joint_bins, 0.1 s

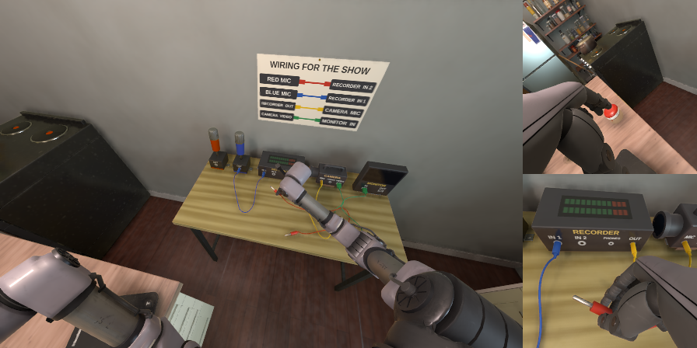R joints 8 34 102 22 -92 98, 494 -465 89, 29 43 -86, 11 -90 -42, 8, tips 15 34 124, 21 58 126, 5 58 125, -12 43 56, -28 41 50. L joints 40 -19 104 -30 -103 11, 586 204 310, 9 -4 -100, -93 -36 -7, 96, tips 15 12 123, 26 -105 124, 5 -106 125, -16 -106 122, -40 -102 103. Torso joints 649. Base. Head -46 49. Camera 215 -56 780, 46 -47 -75, -72 -70 0

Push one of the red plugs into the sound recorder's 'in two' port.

129 128 127 130 127 131 0 128 128 128 128 128 128 128 128 128 128 128 128 128 128 128 128 128 128 128 128 128 255 128 128 128 128 128 128 128 128 128 128 128 128 128 128 128 128 128 128 128 128 128
